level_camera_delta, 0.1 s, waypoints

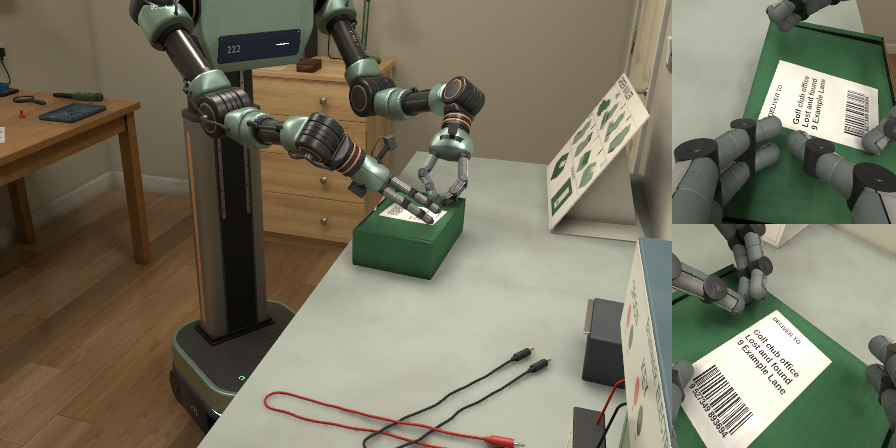R 152 502 1214, 77 62 14, 31 -19 -93, 126, tips 0 -77 143, 12 70 146, -12 70 146. L 210 502 1275, -27 68 -68, -95 -7 30, 4, tips 0 11 145, 12 -10 147, -12 -10 147. Base. Camera 601, 0 41 91, 100 0 0

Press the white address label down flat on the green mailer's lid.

R490515486492496502487t500517505i500500500m500500500 L496524502505500503504t500500500i500500500m500493504 B500500499
